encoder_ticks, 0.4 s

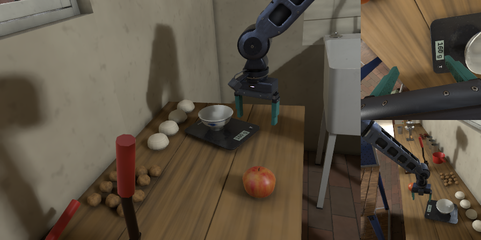R joints -62 36 19 104 -16 43 109, 305 606 905, 0 0 -100, 32 95 0, 100. Camera -442 489 1318, 79 39 -47, 37 -92 -15
1346,2454,2269,3234,1861,2536,3283,100

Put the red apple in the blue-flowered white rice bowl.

1250,2412,2278,3292,1866,2519,3393,100
